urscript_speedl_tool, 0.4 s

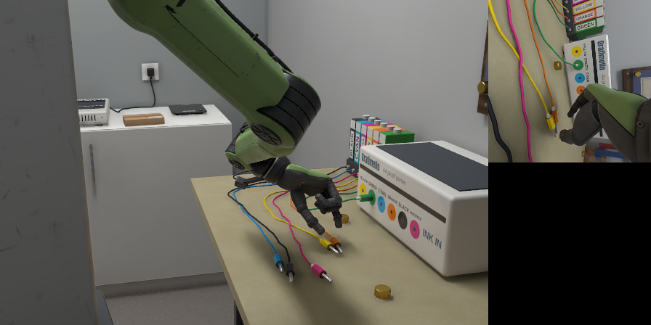R 165 411 966, 40 72 -56, 84 -5 53, 16, tips 16 25 125, 15 69 126, 6 43 74, -10 40 66. Base. Camera 461, 0 28 96, 100 1 0

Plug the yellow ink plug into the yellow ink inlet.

speedl(in_tool([-0.002, 0.000, 0.001, 0.01, 0.00, 0.01]), a=5)
rq_move(212)
set_thumb([0.000, 0.000, 0.000])
set_index([0.000, 0.000, 0.000])
set_middle([0.000, 0.000, 0.000])
set_ring([0.000, 0.000, 0.000])
set_base([0.002, 0.000, 0.053])
